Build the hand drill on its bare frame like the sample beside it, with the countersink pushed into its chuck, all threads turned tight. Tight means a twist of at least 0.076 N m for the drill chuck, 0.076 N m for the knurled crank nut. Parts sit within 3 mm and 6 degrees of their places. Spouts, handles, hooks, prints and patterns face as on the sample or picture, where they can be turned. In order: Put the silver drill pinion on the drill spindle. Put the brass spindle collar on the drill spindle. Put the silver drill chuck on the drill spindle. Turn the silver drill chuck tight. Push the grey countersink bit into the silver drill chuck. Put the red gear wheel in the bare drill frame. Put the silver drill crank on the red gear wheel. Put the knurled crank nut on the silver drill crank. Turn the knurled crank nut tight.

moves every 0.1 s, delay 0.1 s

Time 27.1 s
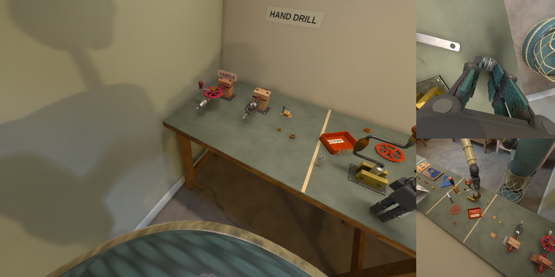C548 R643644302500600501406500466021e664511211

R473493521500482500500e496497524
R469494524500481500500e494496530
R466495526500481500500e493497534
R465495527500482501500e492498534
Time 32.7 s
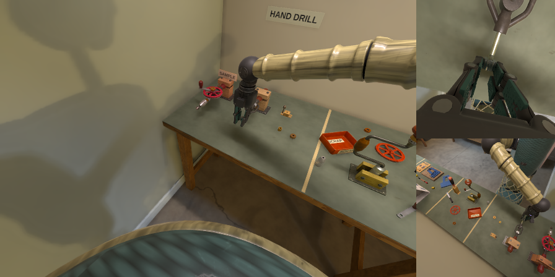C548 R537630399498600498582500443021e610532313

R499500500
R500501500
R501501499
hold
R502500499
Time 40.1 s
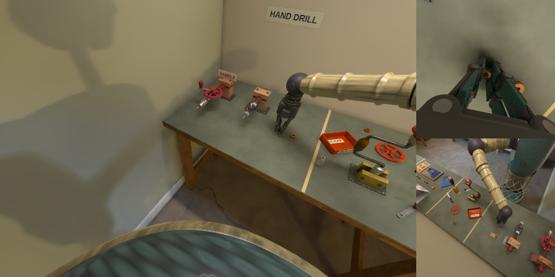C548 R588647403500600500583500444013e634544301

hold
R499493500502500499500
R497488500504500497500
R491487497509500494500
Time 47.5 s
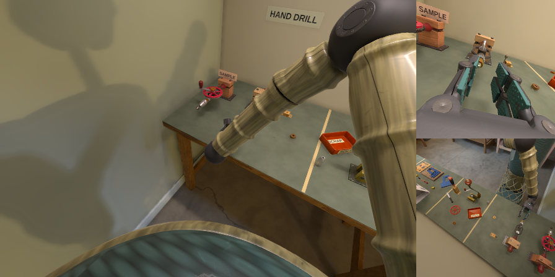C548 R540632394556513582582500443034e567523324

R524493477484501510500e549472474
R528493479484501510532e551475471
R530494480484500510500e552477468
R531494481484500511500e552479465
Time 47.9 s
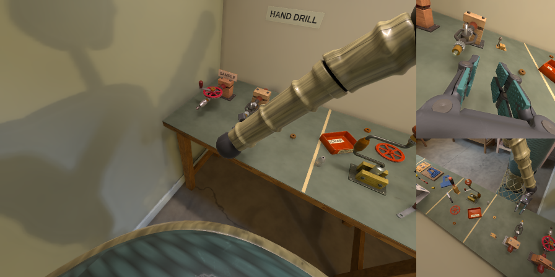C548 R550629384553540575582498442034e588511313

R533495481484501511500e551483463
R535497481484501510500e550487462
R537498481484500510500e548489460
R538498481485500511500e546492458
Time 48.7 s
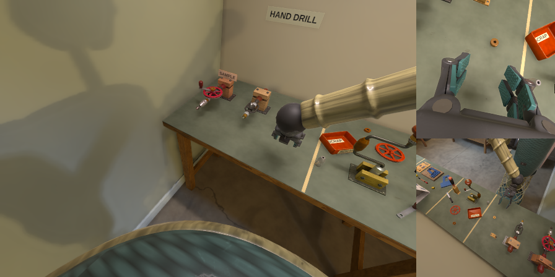C548 R581627367534583545582498443066e629501279

R539500481485500511500e536511464
R538499482485500511500e535516466
R537499483485500511500e533520469
R534500484485500510500e528521475
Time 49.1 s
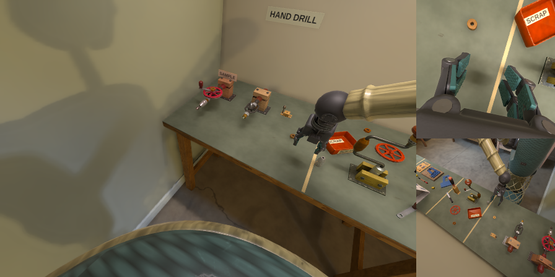C548 R599627359518595525583499444066e645505262

R529501486486500509500e522521482
R521502489489500507500
R513503493491500506500
R507505496494500504500
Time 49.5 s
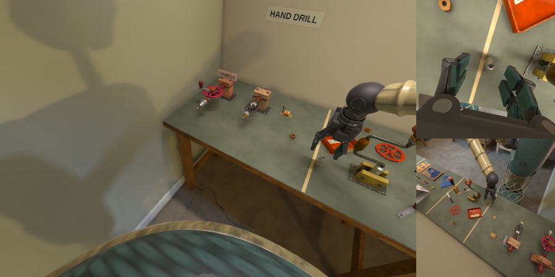C548 R611627353504600506583500444066e655514253

R502509499
R500509500
hold
R499500500
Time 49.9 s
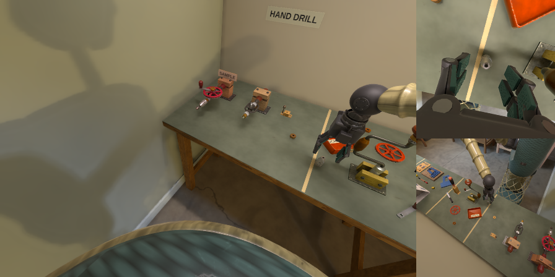C548 R614630352500600500583500444066e657517254

hold
hold
hold
hold
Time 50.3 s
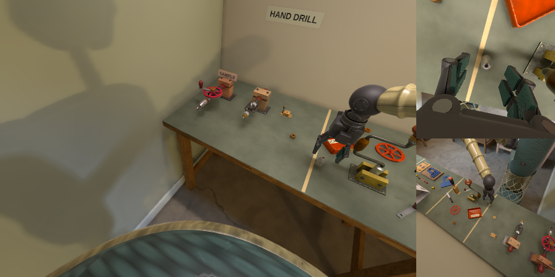C548 R613630352500600501583500444066e657517254

R500501500500500500478
R500509501
R501518501
R501523501e503512508
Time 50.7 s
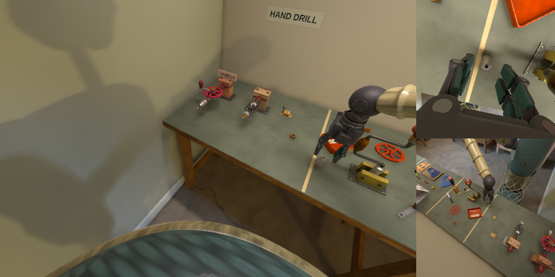C548 R614632352500600501583500444043e657518255

R501524501
R501522500
R500517500500500500500
R500509500
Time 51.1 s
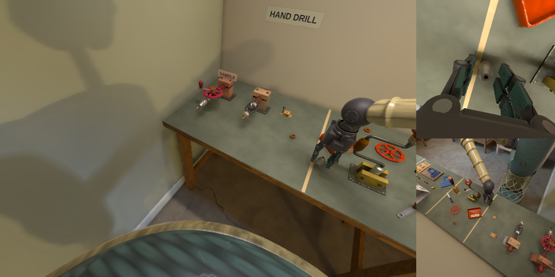C548 R614642352500600500583500444044e658522259

R500502500
hold
R499499500500500500460
R499500500500500500460
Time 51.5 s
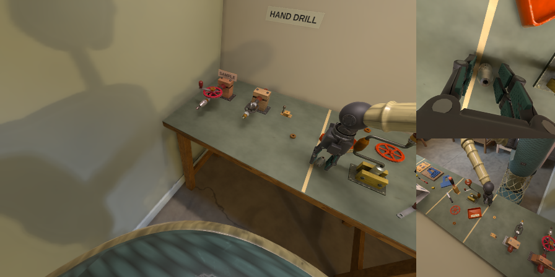C548 R614645352500600500583500444044e658523260

R500500500500500500460
R500500500500500500474
hold
hold
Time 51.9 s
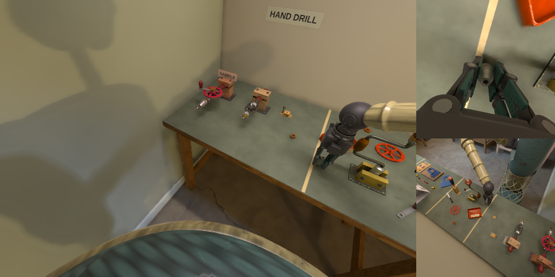C548 R614645352500600500583500444022e658523260

hold
hold
R499494501501500499500
R496489502503500498500
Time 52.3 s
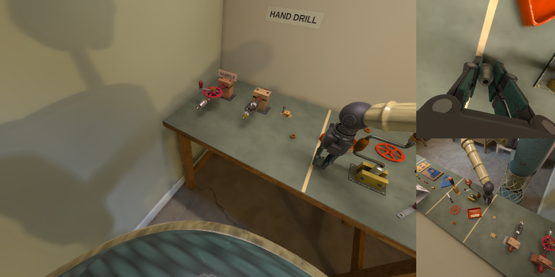C548 R614645352500600500583500444022e658523260

R488488505507500495500e492485501
R479490509511500492500e484480509
R471492514514500490500e476475517
R466493515515500489500e471475523
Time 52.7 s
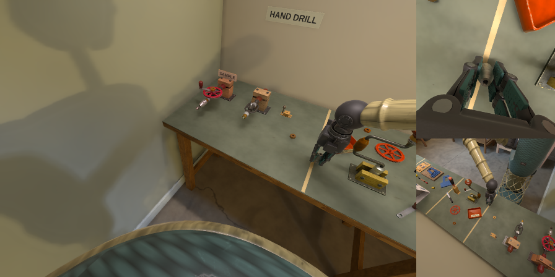C548 R609640355507599510583500444022e654517261

R464494516515500489500e468478527
R464495517515500490500e466483530
R464495517515500490500e467488532
R464495517515500489500e468494534
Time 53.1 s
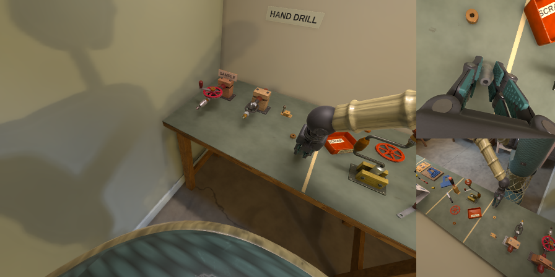C548 R594638362523592532582499443022e640508273

R464496517515500489500e467500535
R464496518515500490500e466504536
R464496517515500490500e464506537
R464496517515500490500e460508538
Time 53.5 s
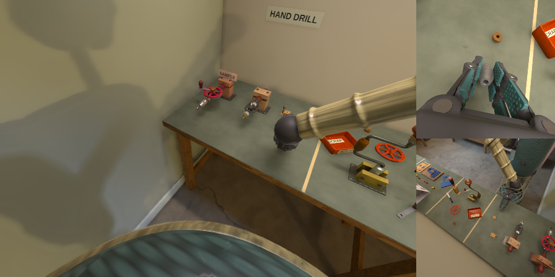C548 R578636370537578551582499443022e625507288

R464497517515499490500e457510537
R464497516516499489500e453512537
R464497515516500489500e450514536
R464498515515500490500e448515534
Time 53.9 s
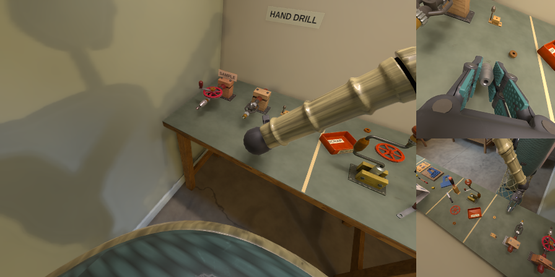C548 R563635377547557567582499443022e606511304

R464498515515500490500e447517531
R465498515516500490500e446519528
R465499514516499490500e446521525
R467498514515499489500e447521522
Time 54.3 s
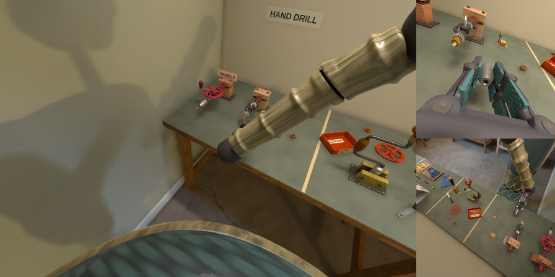C548 R547634384554532578582500443022e583518318

R471499512514500490500e453521518
R477499511512500492500e460519513
R485499509510500494500e471514509
R492498507507500495500e481509505
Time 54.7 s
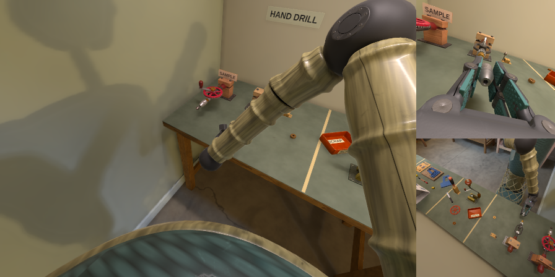C548 R534633389557507582582500443022e563527326

R500499507504500497500e492504502
R505500509e500502501
R508500510e504500500
R507500509e505498499
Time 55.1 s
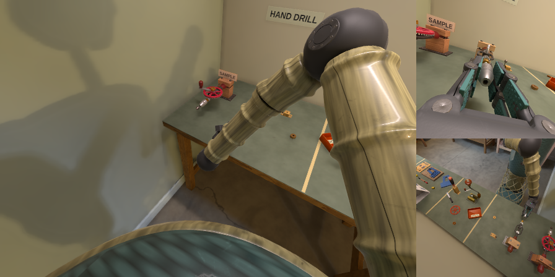C548 R533633393557499582582500443022e558530328

R504499506e503498499
Re502499500
hold
hold
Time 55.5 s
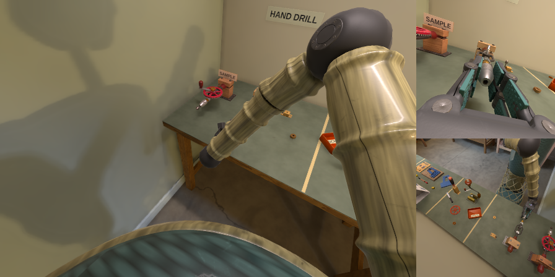C548 R535633396557499582582500443022e559530328

hold
hold
R501500501
R503501503500499500500
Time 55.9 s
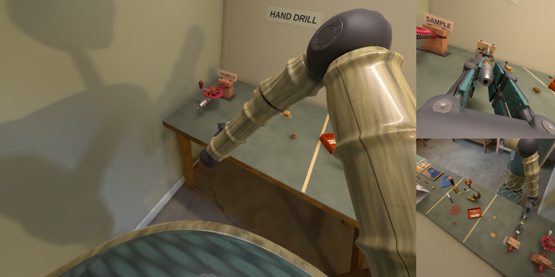C548 R535633396557499582582500443022e559530328

R503500504
R503499505
R503499505
R503500504
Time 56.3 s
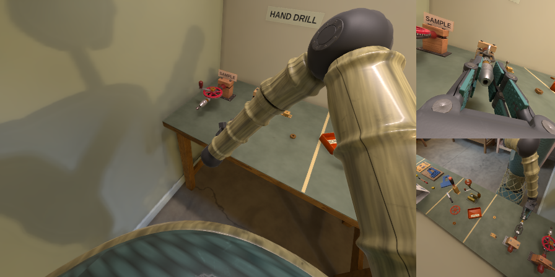C548 R536634398556499583583500444022e560530327

R503500504
R503499505
hold
R502500503
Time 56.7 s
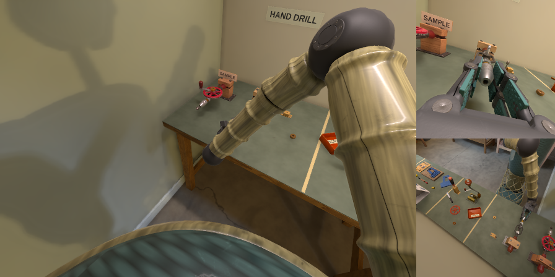C548 R537634399556499583583500444022e560530328

hold
hold
R501500503512500518505e525513502
R501500503524500536500e546527504
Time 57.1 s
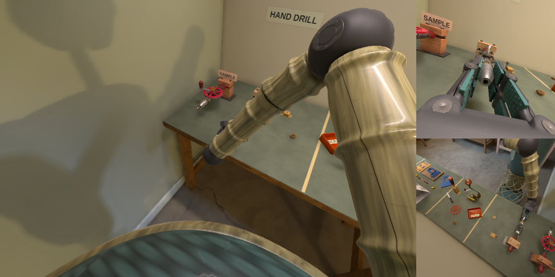C548 R538634399556499583583500444022e560530328

R502500503529500542500e551533503
R502500503529500543500e548536501
R501500503529500544500e549538498
R501500503529499544500e544543497
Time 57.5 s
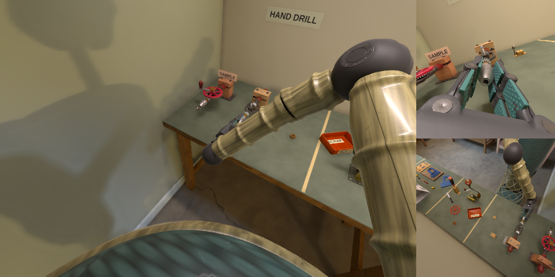C548 R538633399557499582563565457022e580543329

R501500503529499543500e536537496
R501500503529500543500e520521497
R501500503529500543500e506508499
R501500503529499543500e503500499
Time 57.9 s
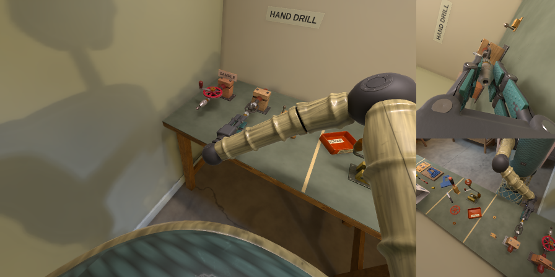C548 R537633399557499582507600496022e594557328

R501500503529499544500e502499499
R501500502527500541500e499498500
R499500500517500525500e495494501
R498500498e494492501
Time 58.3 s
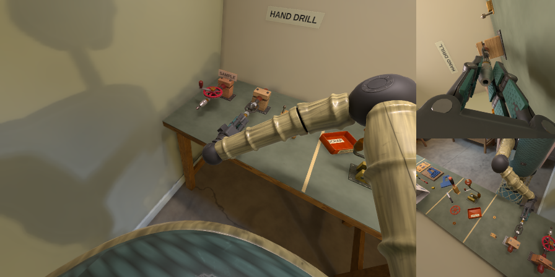C548 R538633399557499582448577537022e594557327

R498500497501499502500e494496501
hold
hold
hold
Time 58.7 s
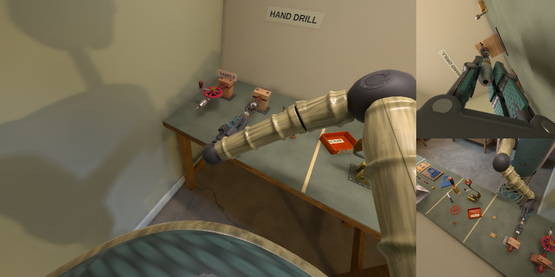C548 R538633399556499583442571540022e593555327

hold
R499500500499500499510e494495501
R501500502497500496500e485486502
R501500503490500486500e473471502
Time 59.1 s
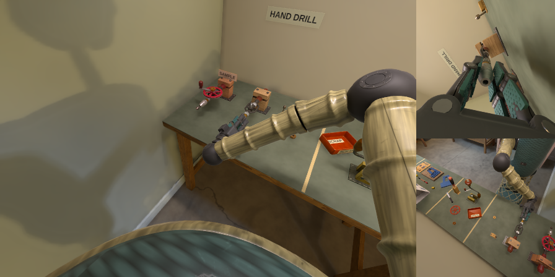C548 R537634399556499583442571540028e592554328

R501500501482500475500
R500499500478501467500e463467501
R500499499475501462500
R500500500472501460500e462472498
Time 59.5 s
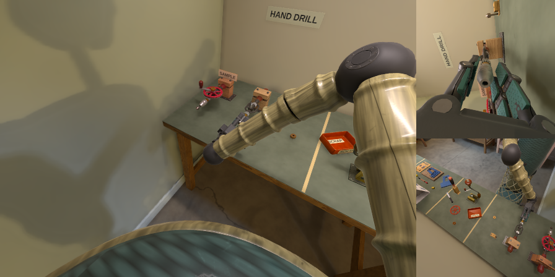C548 R538633400556499583471593521032e578541329

R499499500472501461500e466478497
R500500500474501462500e467481497
R500499500475500463500e478489498
R499500499475500464500e493496499
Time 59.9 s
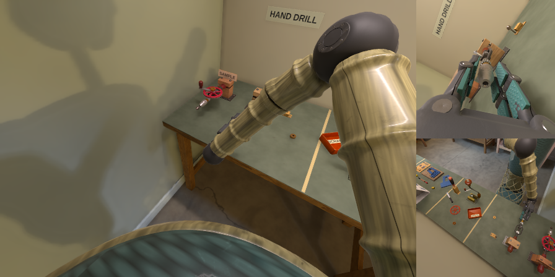C548 R538634400556499583530593481032e561530328

R501500499475501463500e500500500
R501500500475501463500e502501500
R499500500475500463500e503501500
R499499500474500463500e503501500
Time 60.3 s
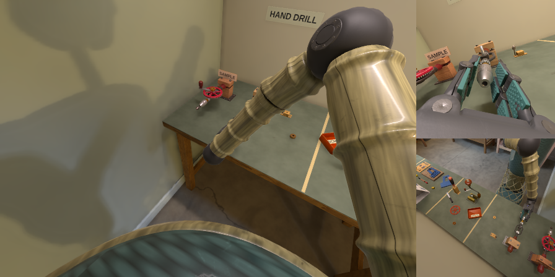C548 R538633400556499583572550452032e559529327

R500499500475500463500e503501500
R500500500475500463500e503501500
R500500500475500462500e495498500
R500500500475500462500e493497500
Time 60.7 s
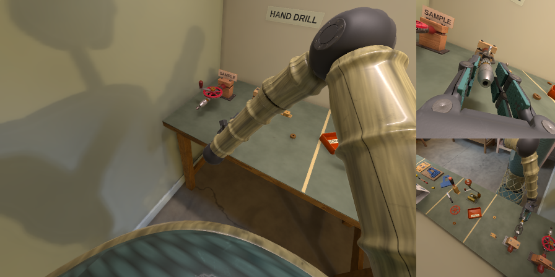C548 R538633400556499583582484445032e561530327

R499500500475500463500e498499500
R500500500475501463500e503501500
R501499500475501463500e504501500
R500500500475500463500e503500500
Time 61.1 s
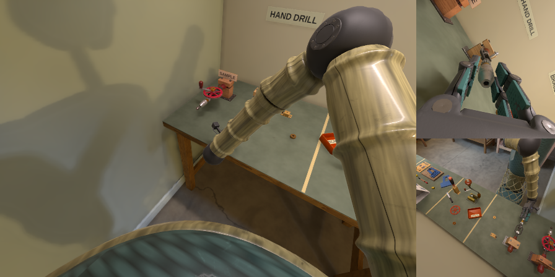C548 R538634400556499583554424463032e559529327

R499500499475500463500e501500500
R500500499476500464500e499500500
R500500500483500475500e496497499
R500499500491500488484
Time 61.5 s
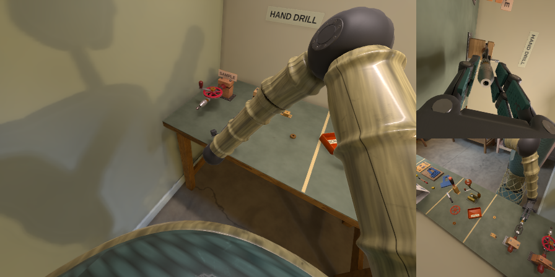C548 R538634400556499583503400497032e559529327

hold
R500500500502500502500
R500500500512500517500e521512503
R500500500522500533500e542523504
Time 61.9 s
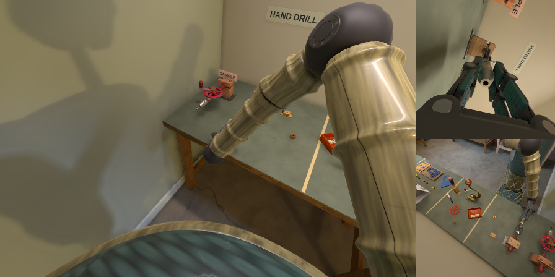C548 R538633400556499583493400504023e558528327

R500500500527500541500e549530504
R500500500529500543500e550533502
R499500500529500543500e548536500
R499500500529500543500e546539498
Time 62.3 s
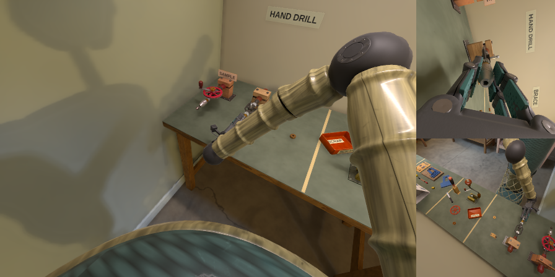C548 R538633400556499583546417468023e577540328

R499500500528500543500e541542497
R499500500529499543500e528531497
R499500500529499543500e513514498
R499500500528500542500e504503499
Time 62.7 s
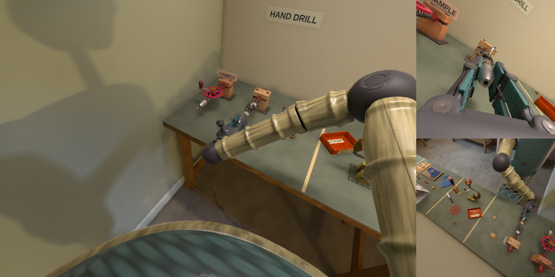C548 R538633400556499583581481445023e593556327

R499500500528499542500e500500500
R499500500529499542500e500500500
R499500500529500542500e500499500
R499500500528499542500e500500500
